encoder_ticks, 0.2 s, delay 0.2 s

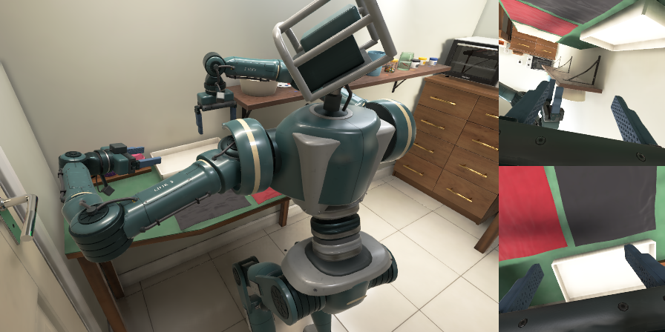R joints 109 -20 -85 61 -73 98 -104, 372 187 965, 0 0 -100, -13 99 0, 110. L joints 102 114 -106 101 159 -75 -89, 322 424 927, 44 -86 -27, 89 46 -1, 84. Torso joints 257. Base. Camera -468 414 1374, 77 -32 -55, -37 -93 2
3291,1823,1086,2747,1213,3158,860,110,3207,3350,845,3199,3861,1198,1031,84,257,0,0,2048

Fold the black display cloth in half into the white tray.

3286,1834,1077,2789,1217,3140,971,70,3181,3352,888,3233,3791,1205,1063,80,257,0,0,2048
